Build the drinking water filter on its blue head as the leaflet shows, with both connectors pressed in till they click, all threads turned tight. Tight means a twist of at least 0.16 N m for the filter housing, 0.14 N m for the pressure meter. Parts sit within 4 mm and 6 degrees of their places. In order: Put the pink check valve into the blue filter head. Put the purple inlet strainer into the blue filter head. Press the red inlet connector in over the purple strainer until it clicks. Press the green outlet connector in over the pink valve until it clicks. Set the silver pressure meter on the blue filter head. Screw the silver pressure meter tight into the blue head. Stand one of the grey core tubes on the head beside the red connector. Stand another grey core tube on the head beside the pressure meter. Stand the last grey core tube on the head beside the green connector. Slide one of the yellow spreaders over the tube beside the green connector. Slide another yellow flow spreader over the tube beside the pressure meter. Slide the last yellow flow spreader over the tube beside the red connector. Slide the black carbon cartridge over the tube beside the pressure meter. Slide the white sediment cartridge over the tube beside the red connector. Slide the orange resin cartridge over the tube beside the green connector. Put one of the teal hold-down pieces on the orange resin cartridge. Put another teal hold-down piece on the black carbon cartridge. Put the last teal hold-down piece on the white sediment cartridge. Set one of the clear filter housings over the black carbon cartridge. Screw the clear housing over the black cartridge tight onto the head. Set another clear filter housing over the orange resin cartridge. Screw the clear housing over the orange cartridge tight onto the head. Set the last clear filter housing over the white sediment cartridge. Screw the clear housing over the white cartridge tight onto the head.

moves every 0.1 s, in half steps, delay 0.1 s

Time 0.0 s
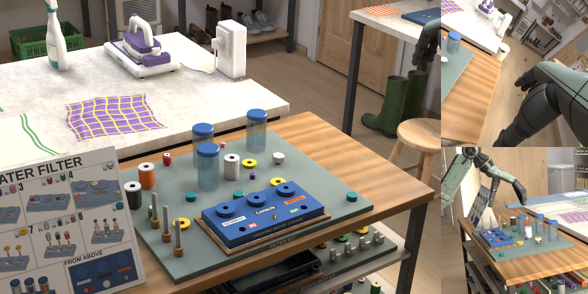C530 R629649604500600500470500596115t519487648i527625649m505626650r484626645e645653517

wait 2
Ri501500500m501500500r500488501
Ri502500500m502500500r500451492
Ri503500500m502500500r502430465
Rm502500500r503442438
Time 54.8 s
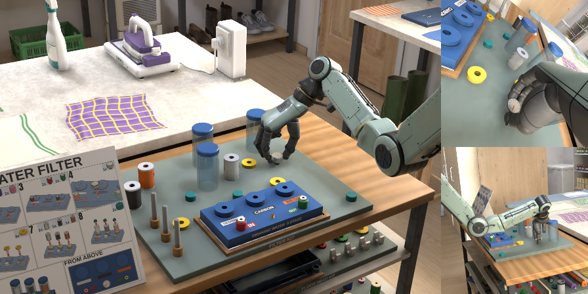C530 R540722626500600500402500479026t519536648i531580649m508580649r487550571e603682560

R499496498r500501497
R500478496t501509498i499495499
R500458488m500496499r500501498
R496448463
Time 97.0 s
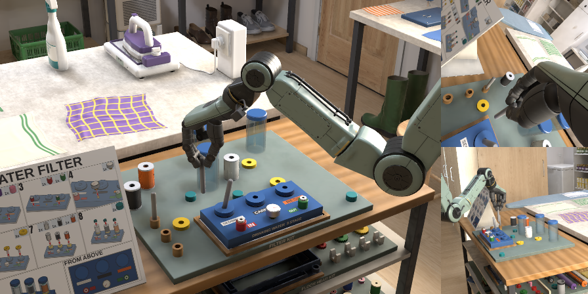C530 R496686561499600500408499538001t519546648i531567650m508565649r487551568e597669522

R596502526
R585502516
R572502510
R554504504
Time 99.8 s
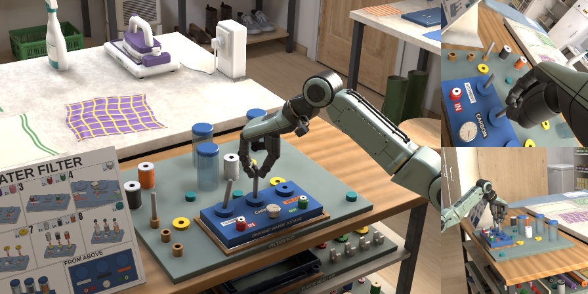C530 R523698566496600501408496538001t519546648i531567650m508565649r487551568e619674512

Rt500502500i500499500m500499500
Rt500500499i500501500m500501500
Rt500500499
Rt500499500i500501500m500501500
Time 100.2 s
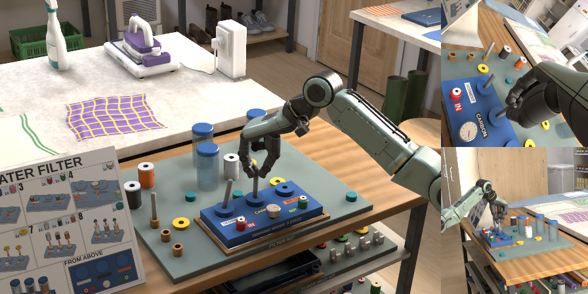C530 R523698566496600501408496538004t519545648i531569650m508566650r487551568e619674512

Rt500499500m500501500
Rt500497500i500503500m500504500
Rt500494500i500507499m500510499r500499503
Rt500494501m500509500r500498507
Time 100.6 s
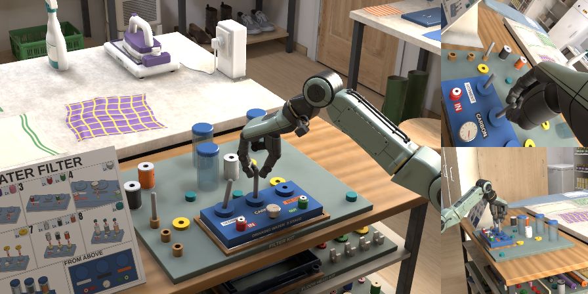C530 R523698566496600501408496538011t519541648i531572650m508571649r487551568e619674512

Ri500503500m500505500r500497508
Rm500501501r500499507
Rr500499505
Rr500500503
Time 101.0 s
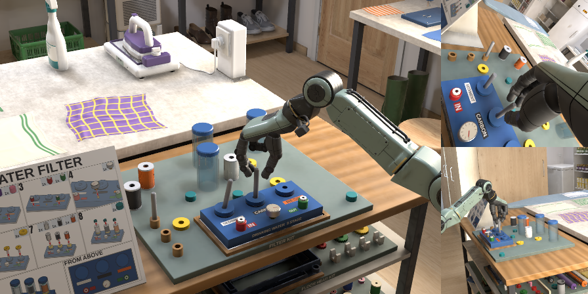C530 R523698566496600501408496538019t519537649i531575650m508576650r487549578e619674512

hold
Rr500500501
hold
R497484499
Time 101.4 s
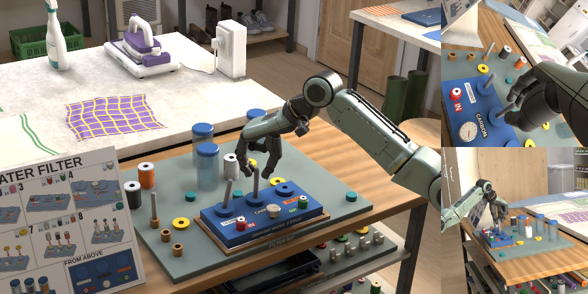C530 R523698566496600501408496538019t519537649i531575650m508576650r487548580e619674512

R494462499
R470450493t500498500i500502501m500501500
R439454486499500498500
R415468480i500501500
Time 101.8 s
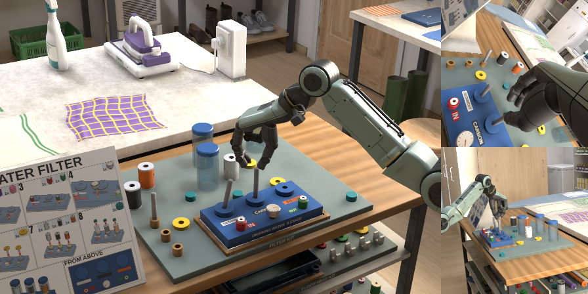C530 R516689565496600501408496539022t519536649i531577651m508576650r487548580e612673516

R402488478501500497500
R396498477501500497500
R398502476499500498500
R398506476
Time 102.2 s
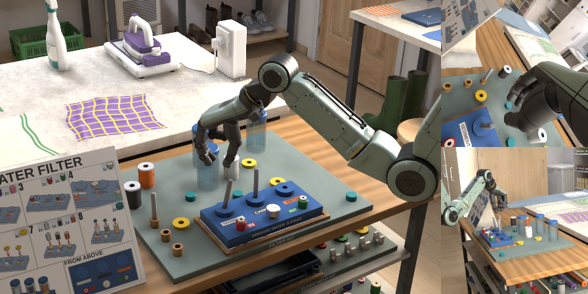C530 R494687560499600501408499539022t519535649i531577650m508576650r487548580e595669521

R398510476500500500500
R399514478
R404520477498500501500
R420530481
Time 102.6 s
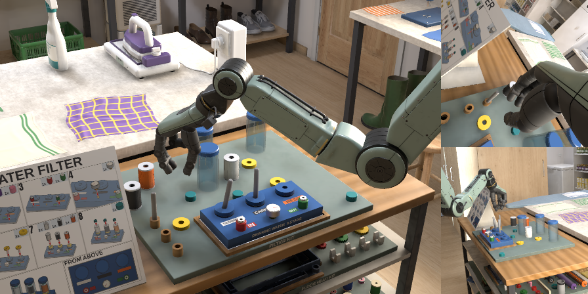C530 R472691554501600500408501539022t519535649i531577650m508577650r487548580e578661522

R440536487
R465538493501500502500
R487534498
R498522501
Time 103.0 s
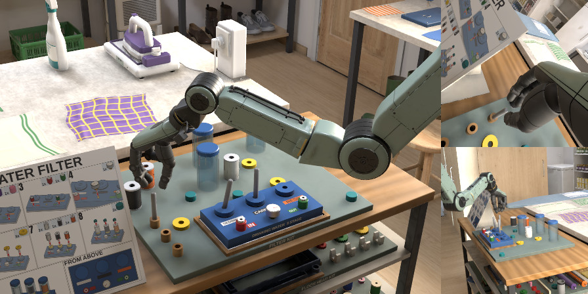C530 R463698552501600500408501539022t519535649i531577650m508577650r487548580e573658522

hold
R503502501
hold
hold
